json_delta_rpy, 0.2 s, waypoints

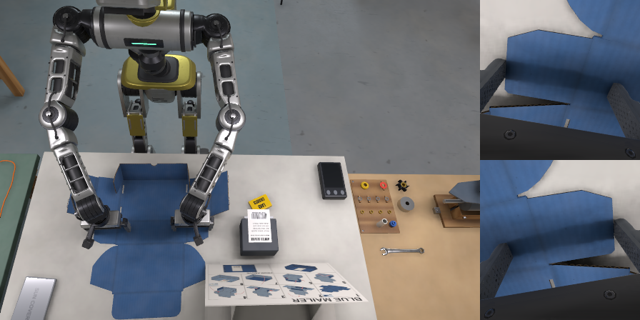R 586 -126 14, 0 3 -100, 2 -100 -3, 110. L 583 150 14, 0 -3 -100, 1 -100 3, 110. Base. Camera 937 195 1176, -47 10 -88, 4 100 9

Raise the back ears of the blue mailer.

{"right": {"position": {"x": 0.0, "y": 3.8, "z": 1.0}, "rotation": {"roll": 0.8, "pitch": 0.0, "yaw": 0.1}}, "left": {"position": {"x": 0.0, "y": -1.8, "z": 0.0}, "rotation": {"roll": -0.8, "pitch": 0.0, "yaw": -0.1}}}
